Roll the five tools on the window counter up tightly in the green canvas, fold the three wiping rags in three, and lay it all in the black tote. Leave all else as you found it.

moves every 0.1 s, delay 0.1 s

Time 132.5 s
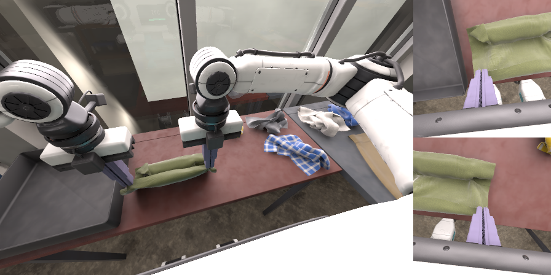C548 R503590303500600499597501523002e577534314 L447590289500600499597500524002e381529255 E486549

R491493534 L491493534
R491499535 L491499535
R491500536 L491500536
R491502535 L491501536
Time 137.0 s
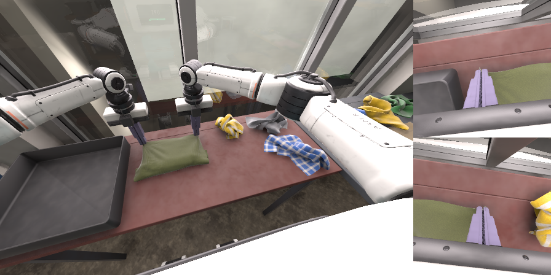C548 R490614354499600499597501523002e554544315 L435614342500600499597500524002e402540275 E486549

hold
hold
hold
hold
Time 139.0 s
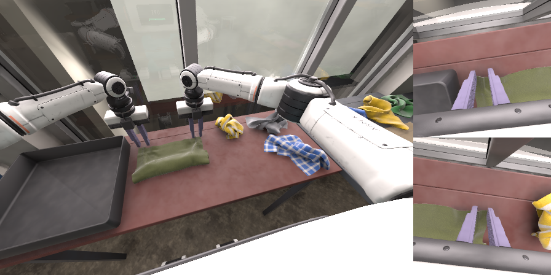C548 R491616353499600500597501523022e556545315 L435616341500600500597500524026e400542274 E486549

R501487499 L500487499
hold
hold
hold
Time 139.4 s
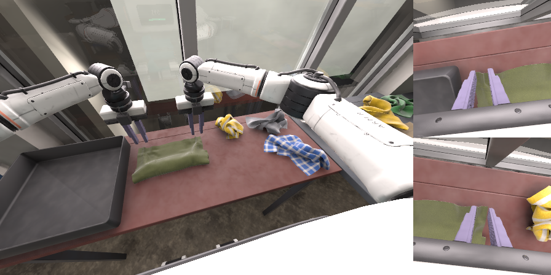C548 R491611353499600500597501523026e557543315 L435611340500600500597500524026e400539274 E486549

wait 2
R501497496500493500505 L501496496500507500505
R502493492500486500510 L502493491500514500509e493494495
R503491491500484500500 L502491489500516500500e493492496
R503491491500484500511e507493501 L502491489500516500511
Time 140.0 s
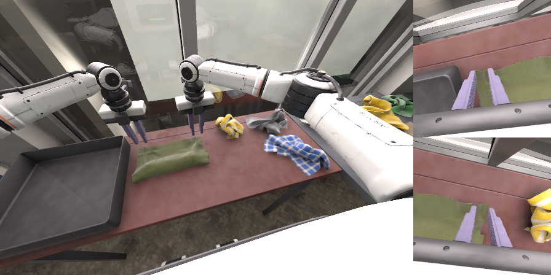C548 R492610351499600500594501533029e558543315 L435609338500600500599500514029e398538273 E486549

R503492491500484500500 L502493489500516500500
R503492491500484500505 L502492489500516500505
R504495490500484500500 L502494489500516500500
R504495491500484500505 L502495489500515500505
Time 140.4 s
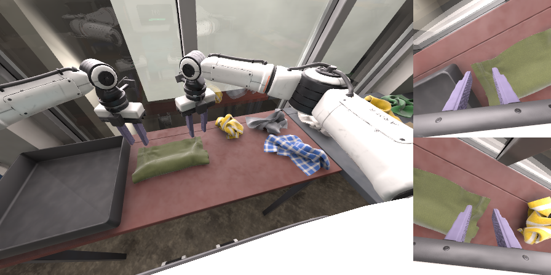C548 R493606347499600500583501555045e561540316 L436606334500600500599500489045e395536270 E486549

R503497491499484500500 L503497489499515500500
R503498490499485500505 L502498489499516500505
R503499490500485500500 L502499489500516500500
R503500490500484500505 L502500489500516500505
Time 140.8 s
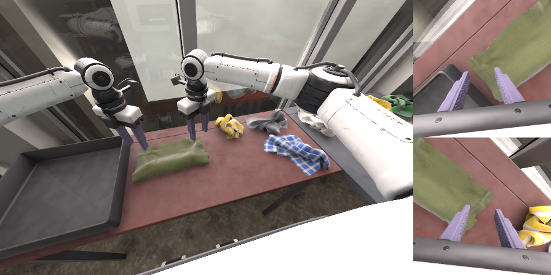C548 R494604343499600499568501574055e565540315 L437604329500600500594500466055e392535268 E486549

R503500490500484500500 L502500489500515500500
R503500490500485499505 L502501489500515500505
R503500490500485499500e503498500 L502500488500515500500
R503501491500484500505e505496500 L501500488499516500505
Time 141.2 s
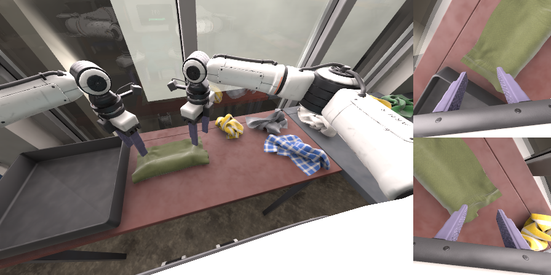C548 R495604338500600500548500588065e567540315 L438604324500600501583500444065e390536266 E486549

R504500491499484500500 L501500489499516500500e495498495
R504500490499485500505 L502500489500515500505e495498495
R503500490500485500500 L502501488500515500500e495498494
R503501490500485500505 L501502488500515500505
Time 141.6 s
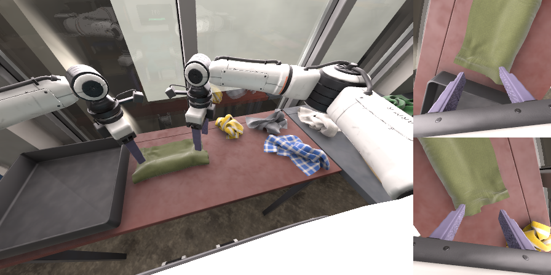C548 R497605334500600499526501597075e570539315 L438604319500600500567500426075e387536263 E486549

R503500490500485500500 L501500488500515500500
R503501490500484500505 L501500488500516500505
R503501490500484500500 L501501488499516500500
R503501490500485500505 L500501488499515500505
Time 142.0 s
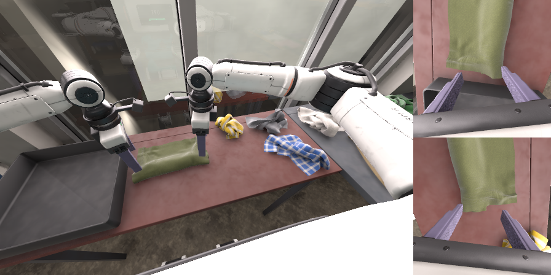C548 R498604330500600500502500600085e572539315 L439604313500600501548501412085e385535261 E486549

R503502490500485500500 L500501488500515500500
R503502490499486500500 L501502489500514500500
R502501494499491500500 L501501493500509500500
R501500498
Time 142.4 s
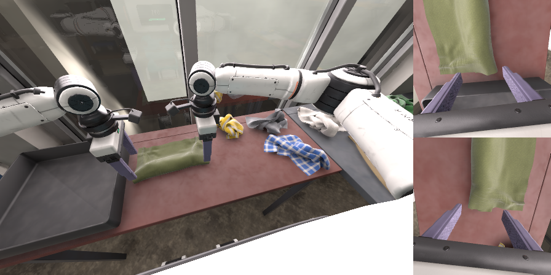C548 R500605325500600500479500598090e574540314 L439605308500600500527500404090e383536258 E486549

hold
hold
R500509500500500500494 L499509499500500500492
R500518500500500500488 L499518497500500500486
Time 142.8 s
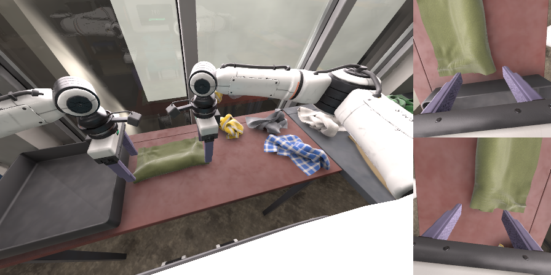C548 R500605325500600499476501597090e574540314 L439605308500600500524500403090e383536258 E486549

R500520500 L499520497
R500517500 L499518497
R501515501 L499515498
R501513500 L500513499
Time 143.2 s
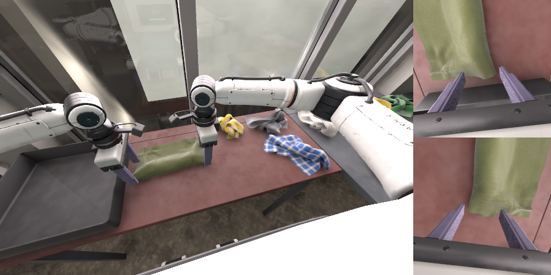C548 R500614325500600499476501597078e574544314 L438614306500600500524500403076e382540257 E486549

R500511500 L500511500e501501501
R499509500 L500509500
R500506500 L500507501
R500505500 L500505500
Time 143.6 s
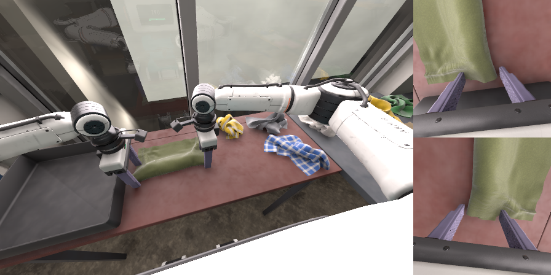C548 R500618325500600499476501597078e574547314 L438618306500600500524500403076e382541257 E486549

R500504500 L500503500
R500503500 L500503500
hold
hold
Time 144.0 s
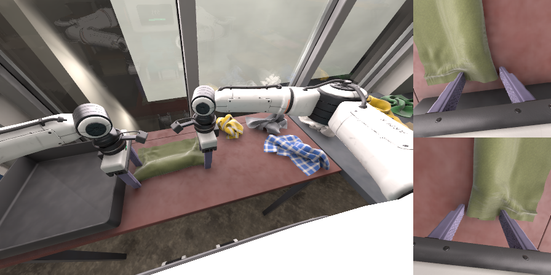C548 R500619325500600500476500597078e574547314 L438619307500600501524501403076e382542257 E486549

hold
R500503500499500499493 L500502499499500500493
hold
L500502500
hold
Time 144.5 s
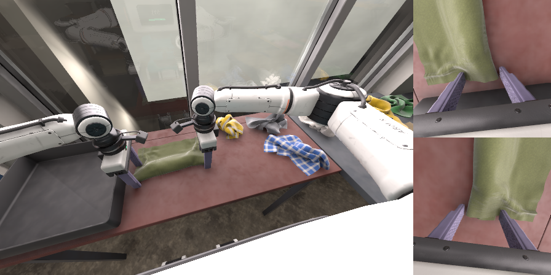C548 R500619325500600500476500597072e574547314 L438619307500600501524501403071e382542257 E486549

R501503499499500500500
hold
hold
hold
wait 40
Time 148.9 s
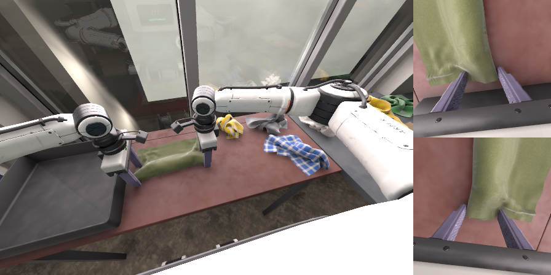C548 R500619325500600500476500597071e574547314 L438619307500600501524501403069e382542258 E486549

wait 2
R501502499499500499490 L501502499499500500491
R501502499499500499490
R501503499499500500490
L500502499
hold
R501502499499500499500
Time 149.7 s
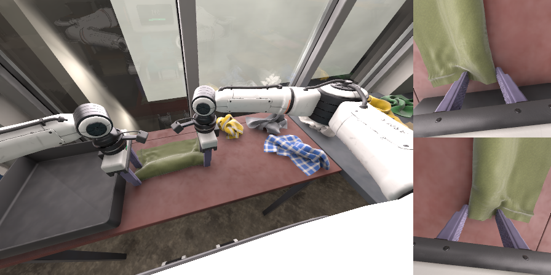C548 R500619325499600500476500597061e574547314 L438619307499600501524501403061e382542258 E486549

R501502498499500499494 L500502499499500499494
hold
L500502499
hold
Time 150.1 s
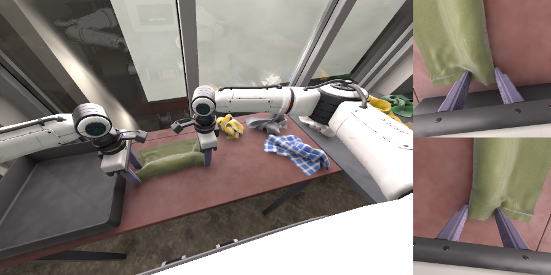C548 R500619325500600500476500597061e574547314 L438619307500600501524501403055e382542257 E486549

hold
hold
R500503499499500499493 L500502499499500500492
hold
hold
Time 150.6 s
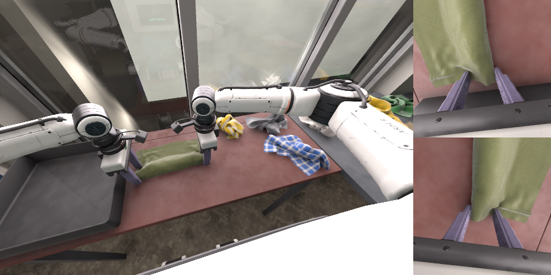C548 R500619325500600500476500597049e574547314 L438619307500600501524501403055e382542257 E486549

R500503498499500500500
R500503498499500500492 L501502499499500500493
hold
hold
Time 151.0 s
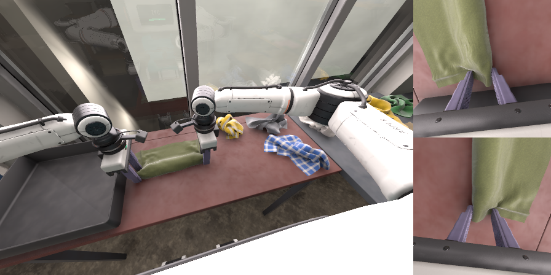C548 R500619325500600500477500597041e574547314 L438619307500600501524500403040e382542257 E486549

R501502498499500500493 L500502500499501500493
hold
hold
R500503499499500499492 L501502499500500500493
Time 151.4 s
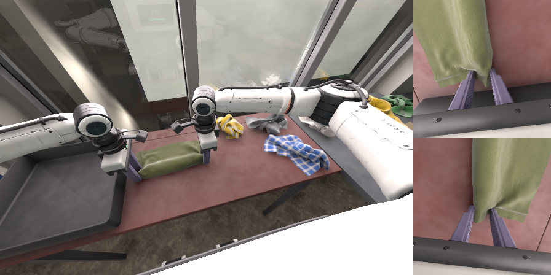C548 R500619325500600500477500597034e574547314 L438619307500600500524500403033e382542258 E486549

hold
L501502499
hold
R500503498499500500493 L501502499499500500493
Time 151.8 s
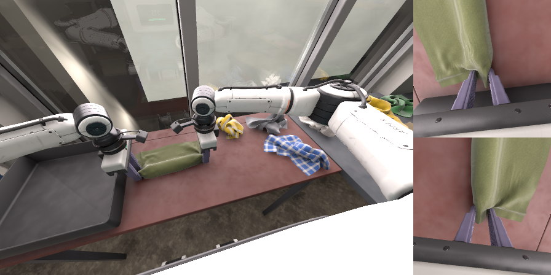C548 R500619325500600500477500597027e574547314 L438619307500600501524501403026e382542258 E486549

hold
hold
hold
R500503498499499499492 L501502499499500499492
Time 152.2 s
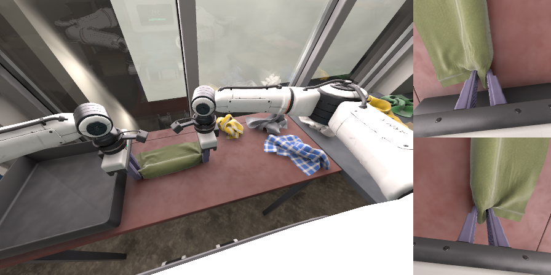C548 R500619325500600500477500597020e574547314 L438619307499600501524501403020e383542258 E486549

hold
L501502500
R500503498499500500500
R500503498499500500493 L501502500500501500494
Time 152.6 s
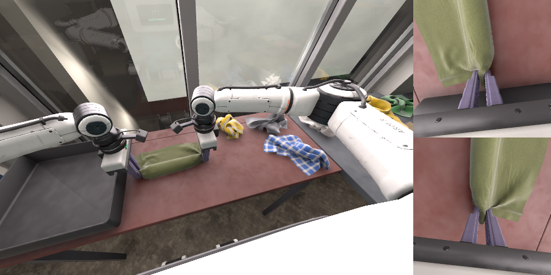C548 R500619325500600500476500597013e574547314 L438619307500600500524500403013e383542258 E486549

R500503497499500500493 L501502500500501500494
L501502500
hold
hold
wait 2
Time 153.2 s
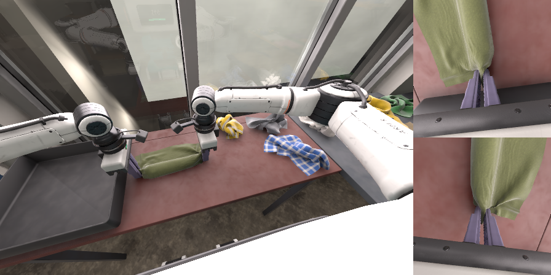C548 R500619325500600500477500597008e574547314 L438619307500600500524500403007e383542258 E486549

hold
hold
hold
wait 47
R499500498 L501499500
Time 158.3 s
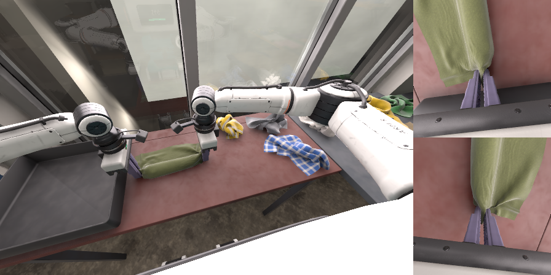C548 R500619325500600500477500597008e574547314 L438619307500600500524500403007e383542258 E486549

R499496497 L502495500
R499493497 L502492500
R499491498 L502491500
R499492498 L502491500
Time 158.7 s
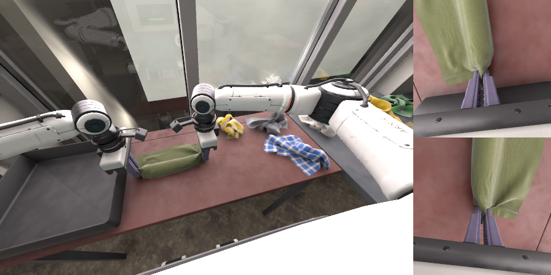C548 R500617324500600500476501597007e574546314 L439617307500600500523500403006e383541258 E486549

R498491499 L501491500
R499491499 L501491500
R499491499 L501491500
R500491499 L501490500
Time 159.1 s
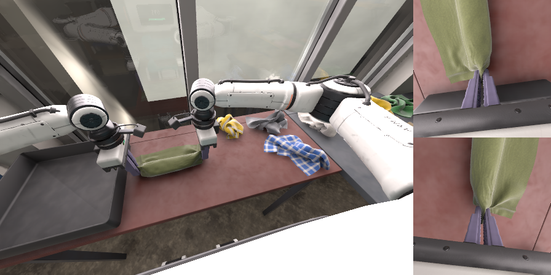C548 R500614323500600499476501597006e574545314 L439614307500600500523500403006e383540258 E486549

R499491499 L501491500
hold
R499498499
hold
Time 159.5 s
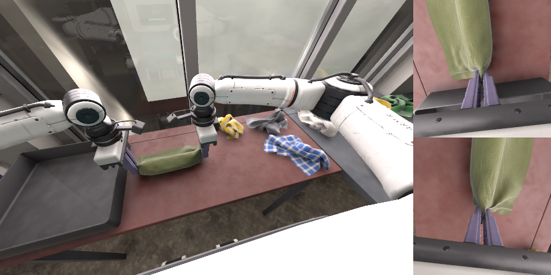C548 R500611323501600500476501597006e574544314 L439611307500600500523500403006e383539258 E486549

hold
L501499500
R499498500 L501497500
R499490499e499491501 L501490500
R500482499 L501482500
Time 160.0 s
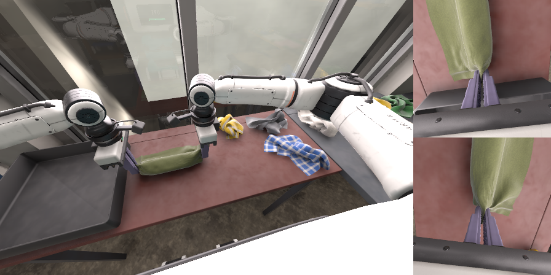C548 R500611323501600499476501597006e574544314 L439611307500600500523500403006e383539258 E486549

R500478498 L500478500
R499478498 L500478500
R499478497 L500478500e501487500
R499478496 L500478499
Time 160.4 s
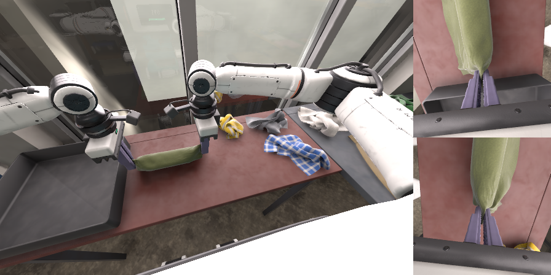C548 R500602323500600500476501597006e574538314 L439602307500600500523500403006e382535258 E486549

R498477495500502500500 L499477500500502500500
R497476495500504500500e497485501 L497476500500503499500
R495476492500504501500 L494477500500504499500e498492497
R493477491500504501500 L492477501500505500500e498495497
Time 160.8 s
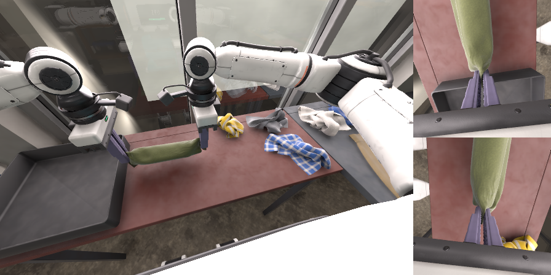C548 R499593321501600500479501598006e573534314 L438593307500600500521500402006e382529257 E486549

R492480490499505500500 L491480501499505500500e498494496
R491480489499506500500 L489480502500505499500
R487483487500507501500 L486484502500507499500
R484486487500508501500 L483486503500508500500
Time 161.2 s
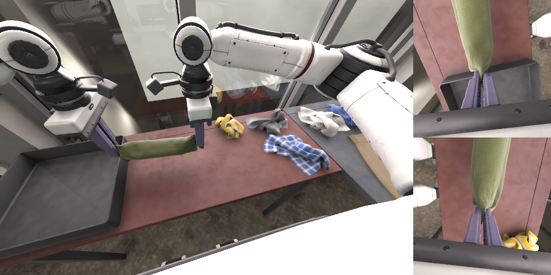C548 R496584317501600499486501599006e569530315 L434584308500600500514500401006e381527255 E486549

R480488485500509500500 L479488504500509500500
R476489484500509500500e475488499 L477489505500509499500
R474492483500509501500 L475492504500509500500
R475494483500509501500 L476494503500510500500
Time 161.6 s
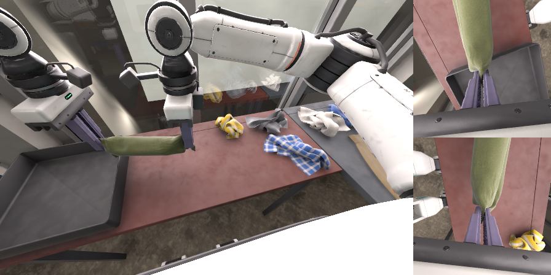C548 R488579310501600500499500600006e561525315 L425579310500600500501500400006e379526252 E486549

R476496485500509501500 L477496503500509500500
R477498486500509501500 L478499503500508500500
R477500486500508501500 L479500502500508500500
R477500485500507501500 L480500502500508500500
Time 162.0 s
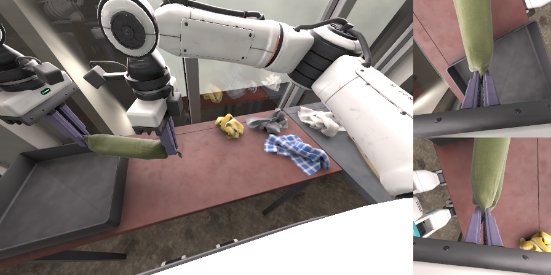C548 R477577304501600500513500599006e550523314 L415577311500600500488500401006e377526249 E486549

R477499486500508501500 L480499502500508500500e496497492
R477499486500508501500 L480499502500508499500
R477499486500508501500 L480499501500508499500
R478499488500507501500 L482500500500507500500
